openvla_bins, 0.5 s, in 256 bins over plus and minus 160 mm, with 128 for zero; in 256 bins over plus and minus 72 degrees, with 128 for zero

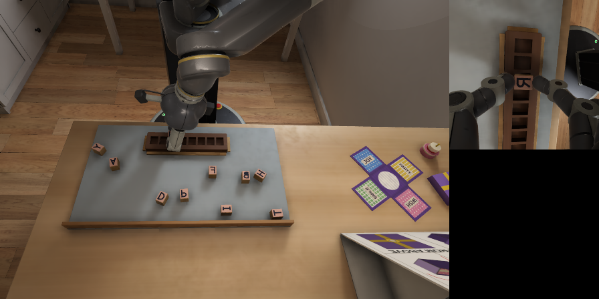R -139 -44 664, -37 41 83, -2 -90 44, 23, tips 0 -25 175, 30 106 171, 0 21 177, -30 106 171. Camera 1406, 7 -55 -84

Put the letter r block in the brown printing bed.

128 130 132 128 128 128 13 128 128 128 128 128 128 128 128 128 128 128 128
